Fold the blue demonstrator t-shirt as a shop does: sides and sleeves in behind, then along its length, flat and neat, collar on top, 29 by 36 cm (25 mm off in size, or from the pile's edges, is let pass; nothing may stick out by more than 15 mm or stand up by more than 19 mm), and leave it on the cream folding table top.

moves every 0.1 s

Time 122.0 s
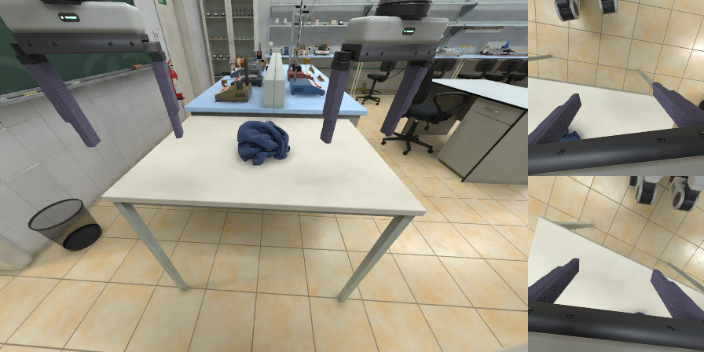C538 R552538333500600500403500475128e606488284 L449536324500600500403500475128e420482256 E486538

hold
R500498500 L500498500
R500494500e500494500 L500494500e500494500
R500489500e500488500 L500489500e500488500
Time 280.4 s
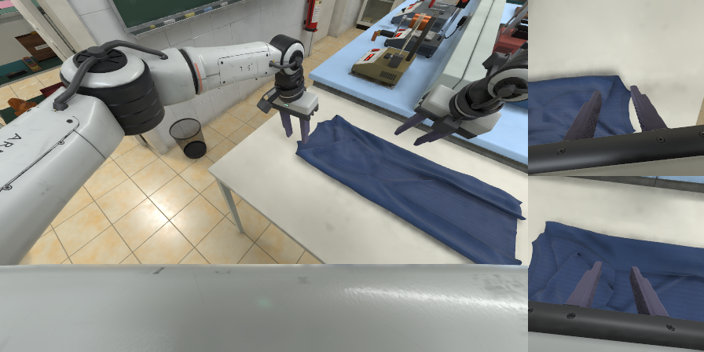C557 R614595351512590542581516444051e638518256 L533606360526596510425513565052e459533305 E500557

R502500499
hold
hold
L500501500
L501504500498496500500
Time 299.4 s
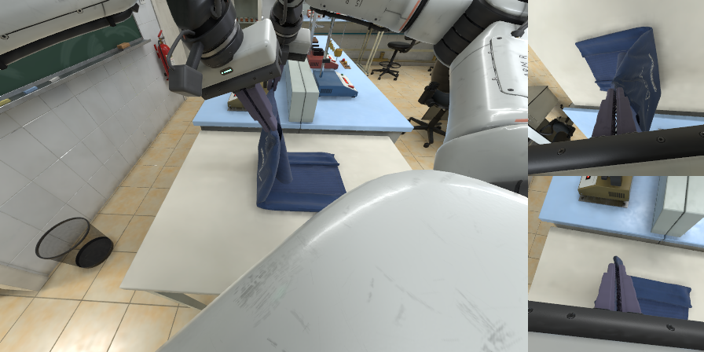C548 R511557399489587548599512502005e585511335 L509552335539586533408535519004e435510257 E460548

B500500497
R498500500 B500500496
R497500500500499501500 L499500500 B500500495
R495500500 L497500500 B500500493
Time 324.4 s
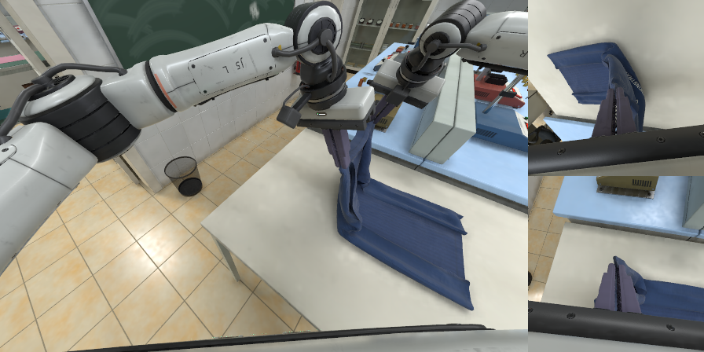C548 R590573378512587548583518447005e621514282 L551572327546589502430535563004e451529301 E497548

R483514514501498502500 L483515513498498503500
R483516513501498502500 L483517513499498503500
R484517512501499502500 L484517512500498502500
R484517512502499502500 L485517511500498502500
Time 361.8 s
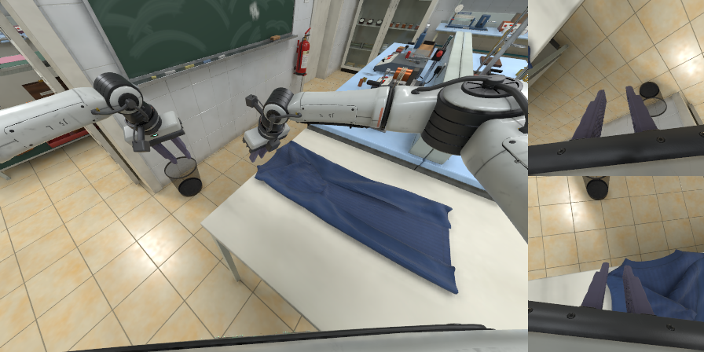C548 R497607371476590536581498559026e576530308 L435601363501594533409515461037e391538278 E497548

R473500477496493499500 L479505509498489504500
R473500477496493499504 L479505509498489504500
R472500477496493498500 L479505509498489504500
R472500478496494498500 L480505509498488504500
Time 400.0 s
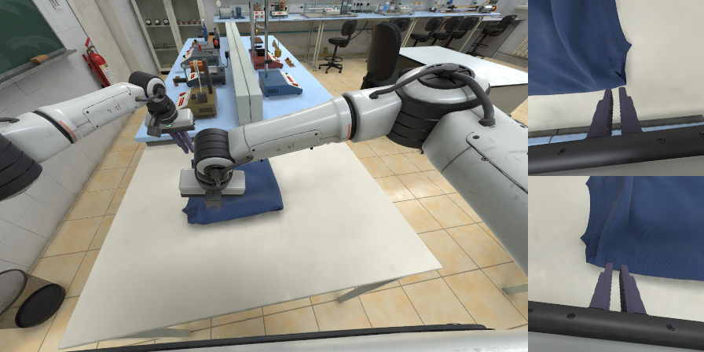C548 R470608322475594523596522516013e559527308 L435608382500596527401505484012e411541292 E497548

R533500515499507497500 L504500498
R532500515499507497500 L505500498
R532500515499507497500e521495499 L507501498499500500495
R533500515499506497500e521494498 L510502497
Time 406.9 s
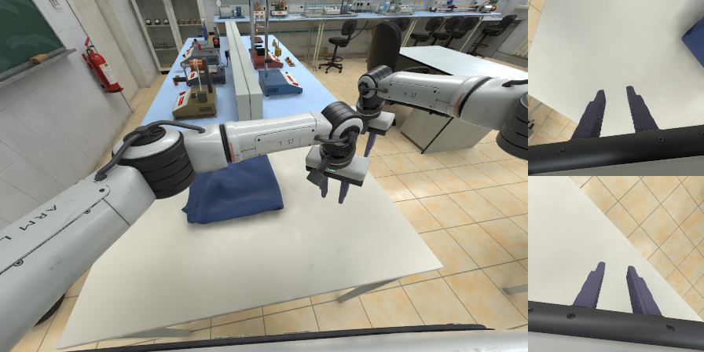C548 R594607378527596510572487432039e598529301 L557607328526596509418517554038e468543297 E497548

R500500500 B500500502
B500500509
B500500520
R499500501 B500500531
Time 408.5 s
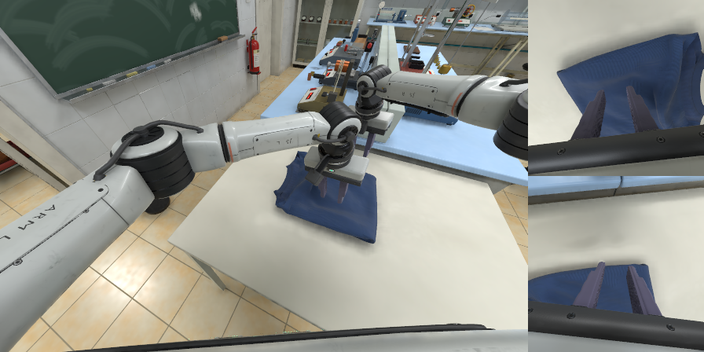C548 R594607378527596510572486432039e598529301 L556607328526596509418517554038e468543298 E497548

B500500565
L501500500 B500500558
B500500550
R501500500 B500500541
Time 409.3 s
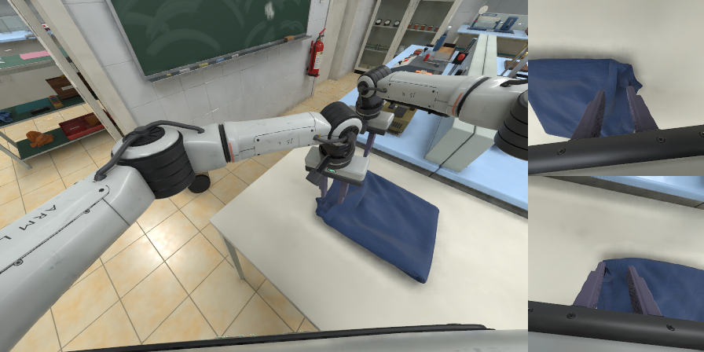C548 R594607378527596510572486432039e598529301 L556607328526596509418517554038e468543297 E497548

L501500500
hold
hold
hold
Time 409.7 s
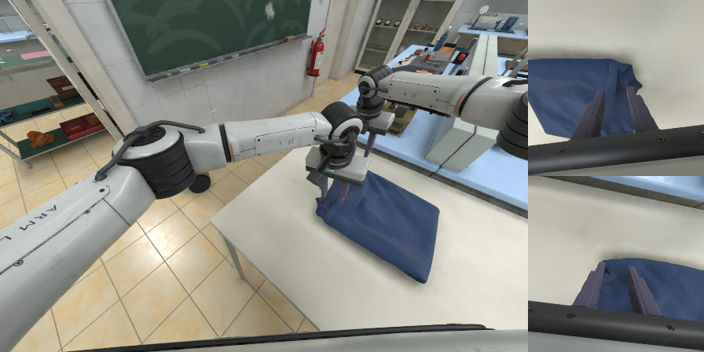C548 R594607378527596510572487432039e598528301 L557607328526596509418517554038e468543297 E497548

R500501501499493500500 L499501499499494499500
R501502502499485501500 L499503499497487498500
R501503502499483501500 L498504499496485498500
R501503502499483501500 L498504498497485498500
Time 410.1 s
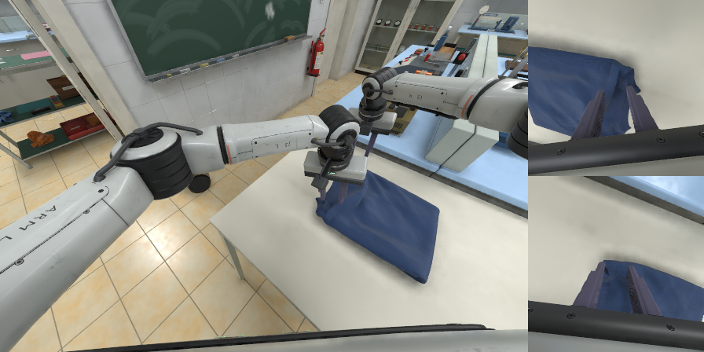C548 R594608379524596514585486449039e601529300 L556609327527596509410521538038e467544298 E497548

R500503502498482501500 L498504499497485498500
R500503502498482501497 L498504499497486498500
R500503501498483501500 L498503498496486498500
R500503501499483501500 L498503499496485499500
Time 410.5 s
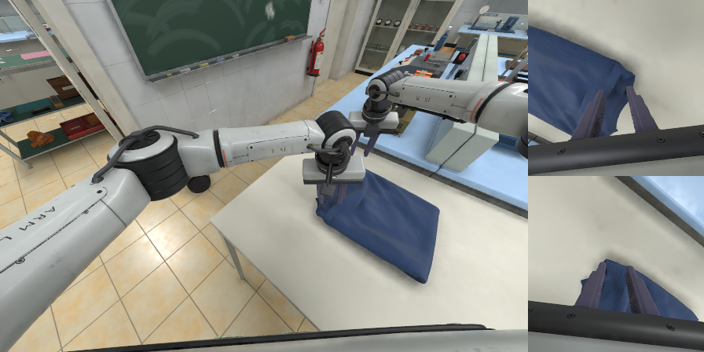C548 R595609380519597517595486474036e604529298 L555610327527596511405525516038e465545298 E497548

R500502502499483501500 L498504499497485499500
R501502502499483501500 L498504498497486498500
R501503502498483501500 L498503499497486498500
R500503501498483501500 L498503499497485498500
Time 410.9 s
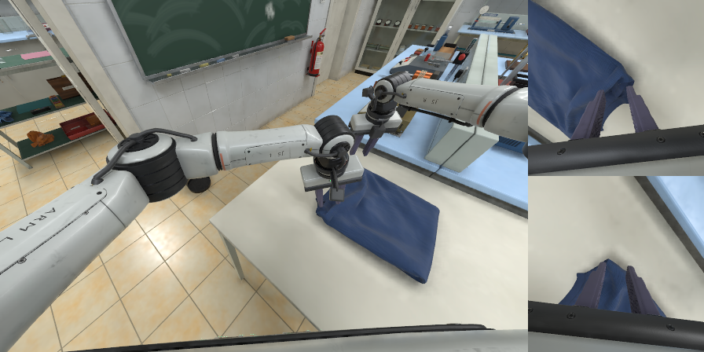C548 R595610380512597518599487500036e607531297 L554612326527595512404528493038e464546298 E497548

R500503501498483501500 L499504498497486498500
R500503501499483501500 L498504499497486498500
R500503501499483501500 L498504499496485498500
R501503501498483501500 L498503499496485498497
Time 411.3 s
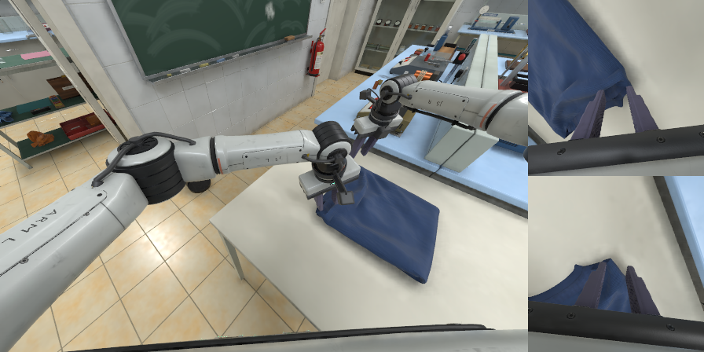C548 R595612381506598519596489526036e608532296 L553613326527595513409530470038e463548298 E497548

R500503501498483501500 L498503499497486498500
R500502501499483501500 L498503499497486498500
R500502501499483501500 L498504498497485498500
R500503501498483501500 L498504498497485498500
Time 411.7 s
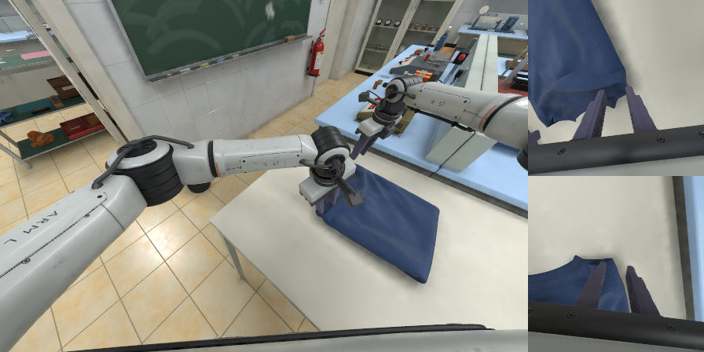C548 R595613381500599517586491550036e608534296 L553615325527595515419531449035e461549298 E497548

R500503500498482501500 L498504499497486498500
R501503500499482501500 L498503499496486498500
R501502500499483501500 L499503499496485498500
R500503500498484501500 L499503499497486499500
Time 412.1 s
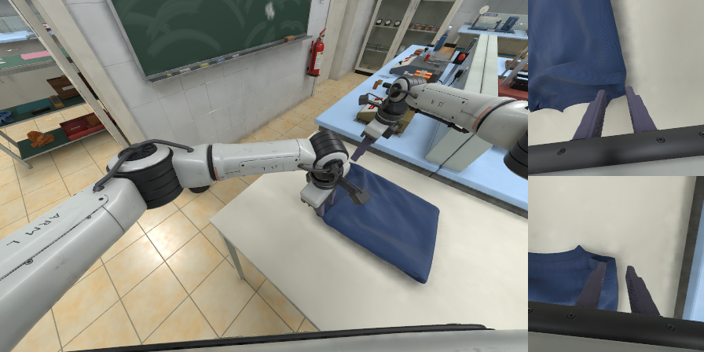C548 R595614381494599514570494571036e606536297 L552616325526595516434530431035e461551298 E497548

R499502501499490501500 L499502499498492499500
L499501499
L499500500500500500500
L500500500
R501501500 L500501500
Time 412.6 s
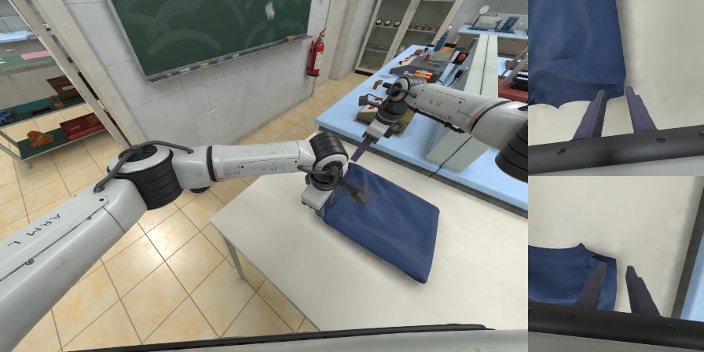C548 R595614381493599513566495575036e605537298 L552617325526595516437529428035e461551298 E497548

R501507500 L500507500
R500515499 L500513500
R499518500 L500515501
R499516500 L499514501
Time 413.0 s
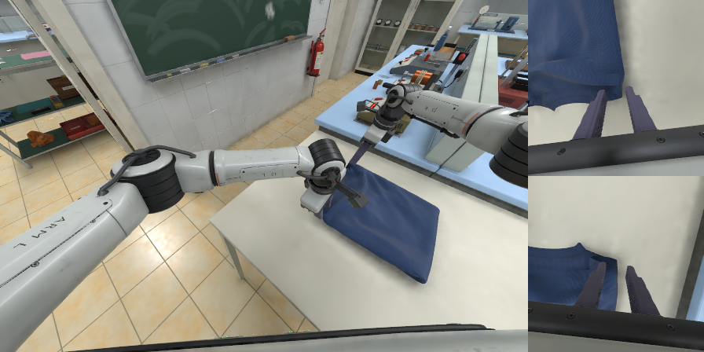C548 R595619381493599513566495575036e604540299 L551620325526595516437529428035e461553297 E497548

R499514499 L499513500e499511497
R500512500 L499512501e500508498
R500509500 L500509501e500506498
R500507500 L500506500e501503499
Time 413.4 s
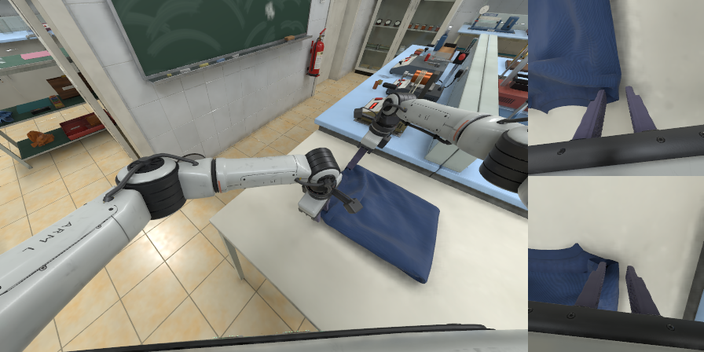C548 R595625381493599513566495575036e603542299 L551626325526595516437529428035e461557296 E497548

R500505500 L500504499
R500504500500500500493 L500503500500500500495
L501502501
R499500499500500500488 L502500501500500500489
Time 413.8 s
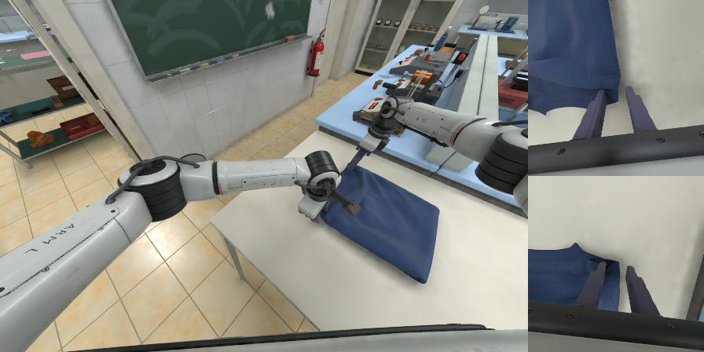C548 R595627381493599513566495575036e602544299 L551628325526595516437529428035e461557296 E497548

R498500498 L502499501
R498500498500500499486 L501499502500500500495
R499500498 L501499503
R498499498500500500493 L502499503500500500494
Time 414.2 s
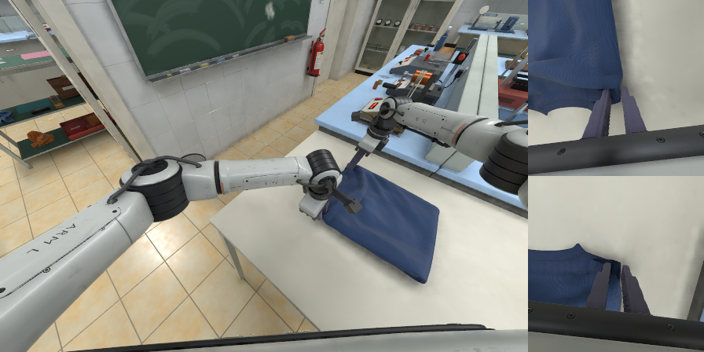C548 R594627380494599513566494575020e604543298 L552628326526595516437529428019e462557296 E497548

R498500497 L502499502
R498500497500500500496 L502499502500500500495
R498500498 L502499502
R498500498500500500495 L502499502501500500495
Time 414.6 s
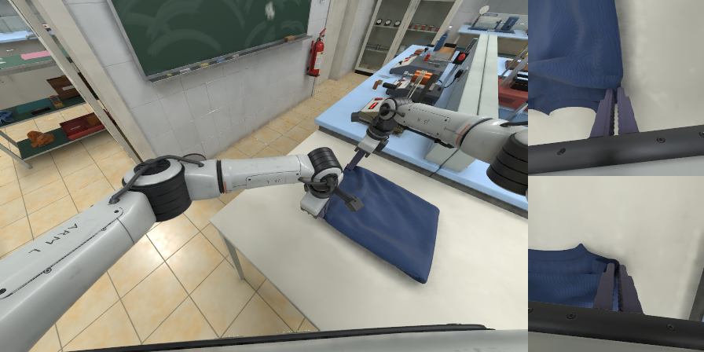C548 R593627379494599513566494575008e605542298 L553627327526595516437529428007e463557296 E497548

R498500498 L502499502
R499500498 L502500502500500500500
R499500499
hold
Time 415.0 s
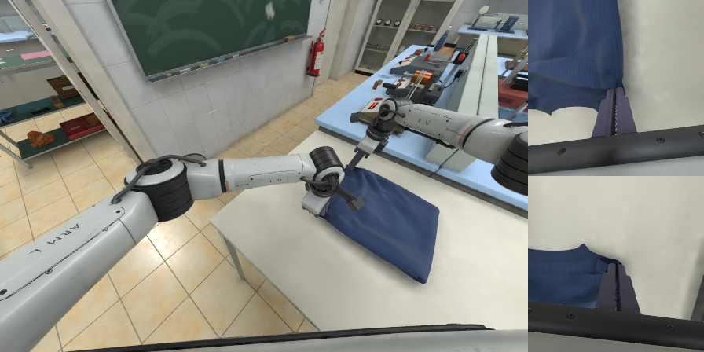C548 R593627378494599513566494575003e606542297 L554627327526595516437529428004e464556296 E497548

hold
hold
R500498500 L500498500
R501495500 L500495499
R501493500 L500493499
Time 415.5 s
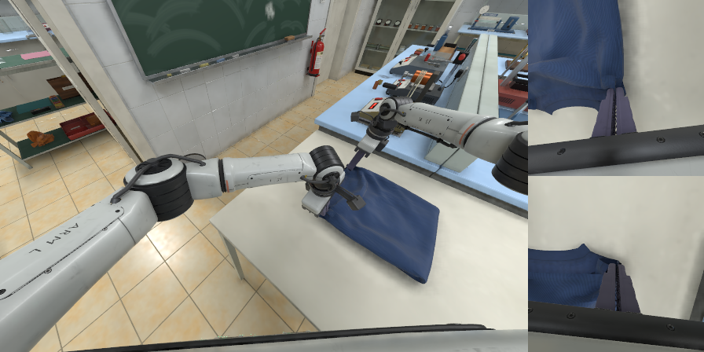C548 R593625378494599513566494575003e606542297 L554626327526595516437529428004e464556296 E497548

R501493500 L500492498
R502492500 L500492498
R502491500 L500492498
R502494500 L500495499
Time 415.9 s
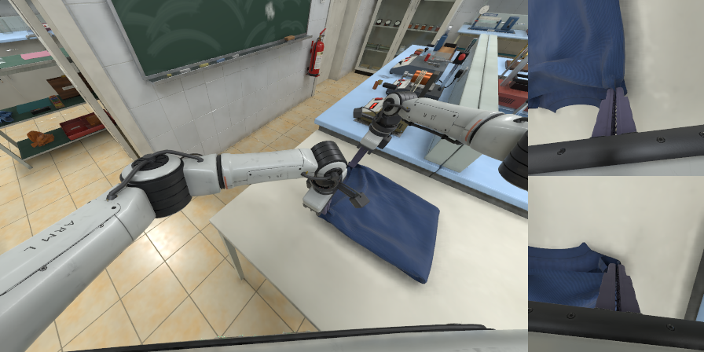C548 R593622378493599513566494575003e607540297 L554622326526595516437529428004e464554297 E497548

hold
L500500500
hold
hold
R501495501 L500494498
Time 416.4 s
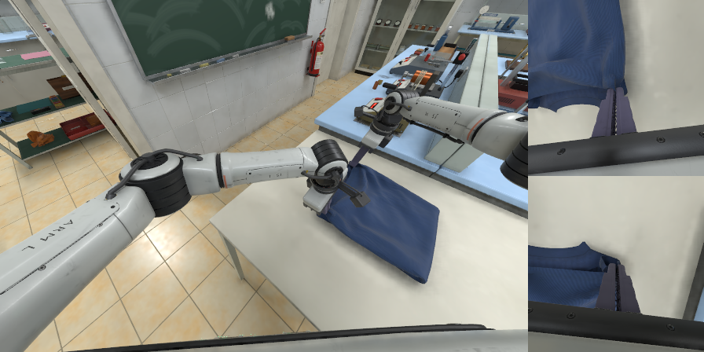C548 R594621378493599513566494575003e607540296 L554622326526595516437529428004e464554297 E497548

R502490501 L499489497
R503487501 L499487497
R504488502 L500488497
R504488502 L499488497
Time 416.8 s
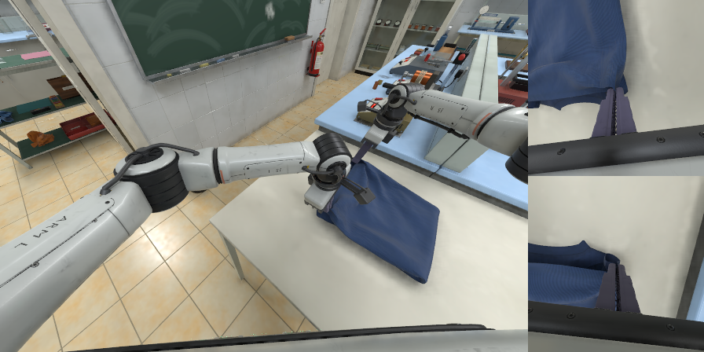C548 R595617379493599513566494575003e608538296 L553617325526595516437529428004e463552297 E497548

R503488501 L499488497
R504488501 L499488497
R504489502 L499489497
R502493501 L500493498
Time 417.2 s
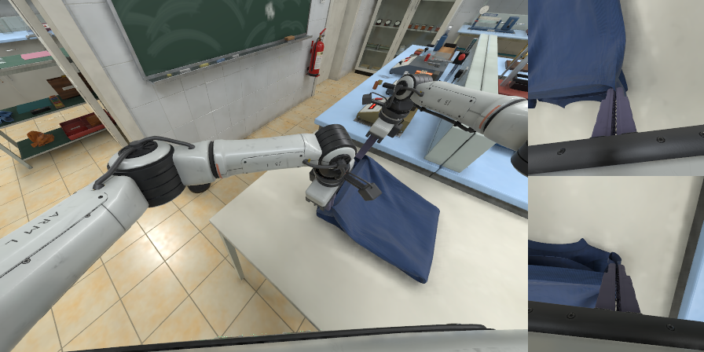C548 R597612380493599513566494575003e608536297 L553612324526595516437529428004e462549298 E497548

hold
hold
L500500500
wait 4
R501501498502500506500 L502501499506498500500
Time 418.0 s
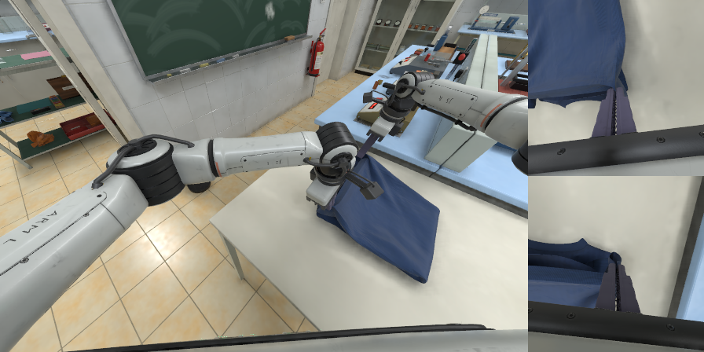C548 R597611380493599513566494575003e608535296 L553611324526595516437529428004e462549298 E497548

R503502496503500511500 L504502498512496500500
R504502495504500513500 L505502497514496500500
R503502495504500513500 L504503498514496500500
R501503496504500513500 L503503499514496500500
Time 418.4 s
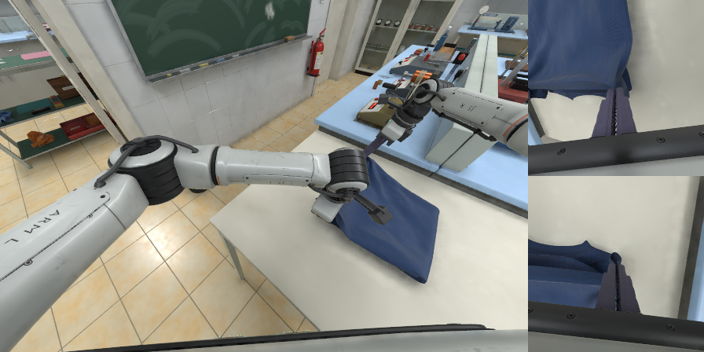C548 R598612378476595518566502575003e616539291 L555612323524590536441543432004e463548298 E497548

R501504498504500512500 L503503500513497500500
R501506499503500508500 L501505500508498500500
R501509500 L500508499
R500511501 L500511499
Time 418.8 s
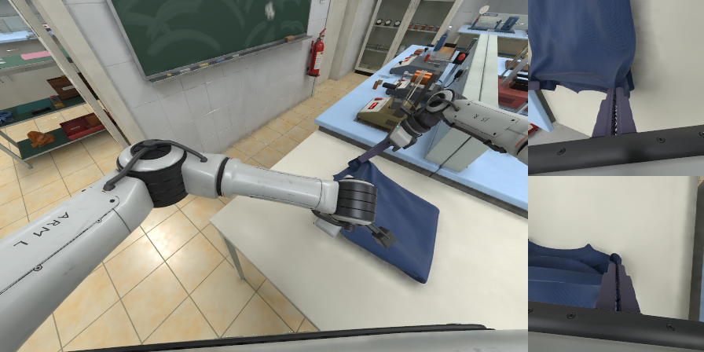C548 R598615377465591522565507575003e618542288 L555614323523585548443552436003e466548297 E497548

R500512501 L500512499
R501513500 L499512499
R500513500 L499511500
R500508500 L500507500
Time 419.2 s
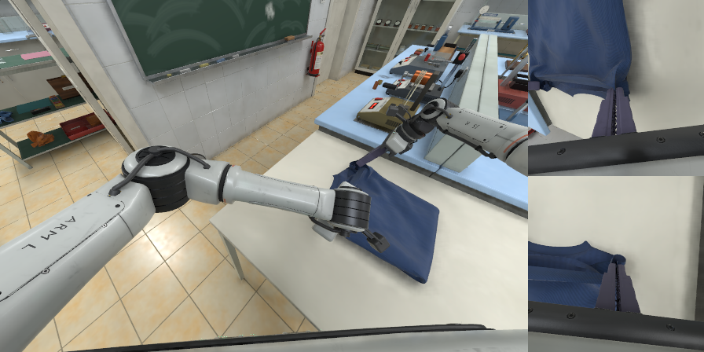C548 R598620377465591522565507575003e617545289 L555620322523585548443551436003e466551297 E497548

hold
hold
hold
hold
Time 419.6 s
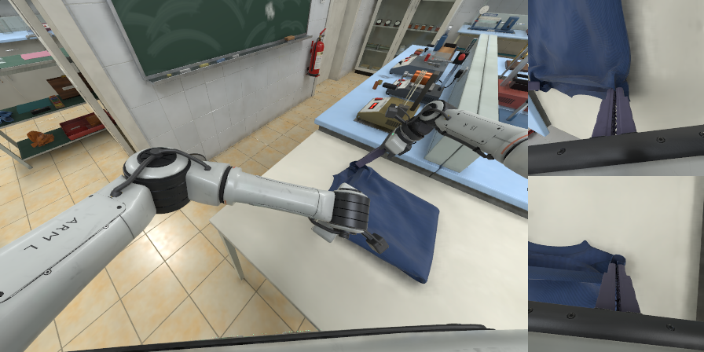C548 R599621377465591522566507575003e617545289 L555620322523585548443551436003e466551297 E497548

R498492501499500499500 L499493502498501499500
R495484502498500498500e497487504 L498485504497501499500e492496503
R493482501498500497500 L498483506497501499500
R494484500498500497500 L499485506497501500500
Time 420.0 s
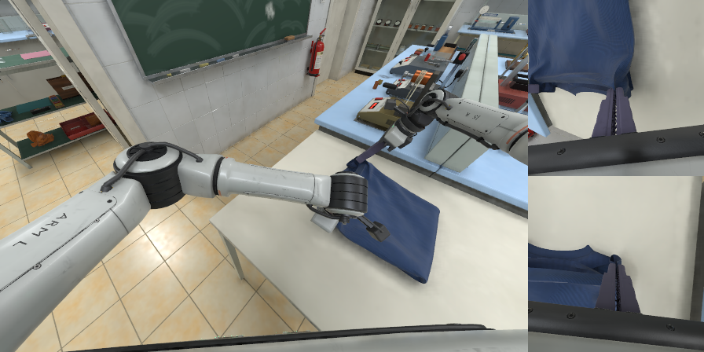C548 R597614378468593520566506575003e617541290 L555614324525587544443549434003e464550298 E497548

R494487499498500498500 L500487505497502500500
R493490499498499499500 L501490505497502499500
R492495496498499499500 L503495508498501499500
R491499492 L505499510499500500500
